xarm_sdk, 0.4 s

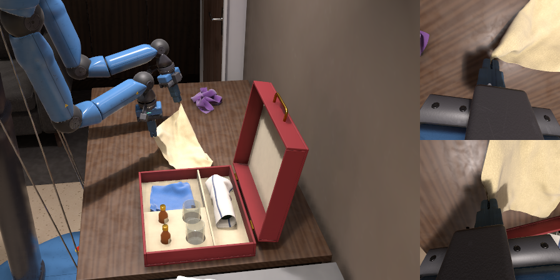R 433 45 121, 12 7 -99, 99 -5 12, 2. L 547 251 150, 28 -14 -95, -64 -76 -8, 1. Base. Camera 359 -1693 1172, 14 84 -53, 99 -16 1
right.set_servo_cartesian([433.0, 44.7, 120.8, 173.2, -4.5, 87.6])
right.set_gripper_position(16)
left.set_servo_cartesian([546.6, 251.0, 149.6, -175.3, -17.8, -41.7])
left.set_gripper_position(13)
base.move(0.0, 0.0, 0.0)

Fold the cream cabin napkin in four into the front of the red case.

right.set_servo_cartesian([433.7, 28.7, 151.0, 170.9, -5.9, 88.7])
right.set_gripper_position(38)
left.set_servo_cartesian([531.5, 246.1, 172.7, -182.0, -19.4, -23.4])
left.set_gripper_position(0)
